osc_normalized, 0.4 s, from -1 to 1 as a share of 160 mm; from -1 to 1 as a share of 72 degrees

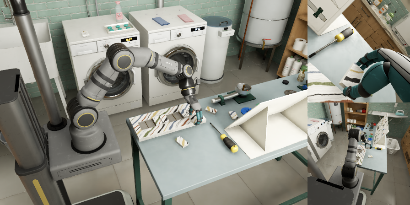R 533 -62 71, 0 0 -100, 4 -100 0, 52, tips 13 6 105, 18 70 106, 3 71 105. Base. Camera 58 -805 823, 28 74 -61, 94 -35 -1

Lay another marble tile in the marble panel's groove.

[-0.299, 0.361, -0.027, 0.002, -0.001, -0.009, 0.09, 0.000, 0.000, 0.000, 0.000, 0.000, 0.000, 0.000, 0.000, 0.000, 0.000, 0.000, 0.000]
